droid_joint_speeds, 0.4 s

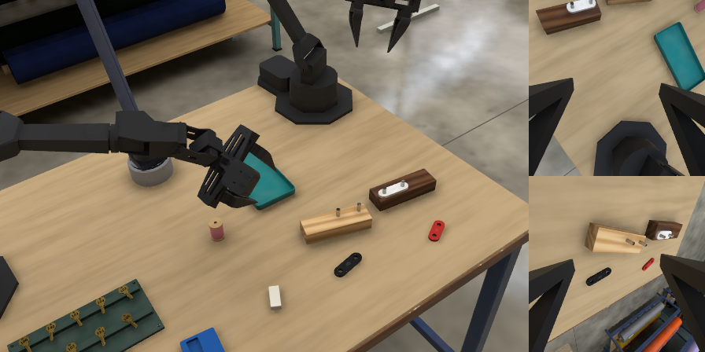R joints 59 26 75 12 38 53, 351 68 956, 22 62 -75, -6 78 62, 66. L joints -22 -33 118 31 94 122, 273 445 1064, 21 -46 -86, -65 -72 23, 66. Camera 951 -354 1643, -60 43 -67, 63 77 -7

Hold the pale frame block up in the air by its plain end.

[0.01, 0.40, -0.46, -0.09, -0.06, -1.22, 0.00, 0.00, 0.00, 0.00, 0.00, 0.00, 0.00, 0.00]
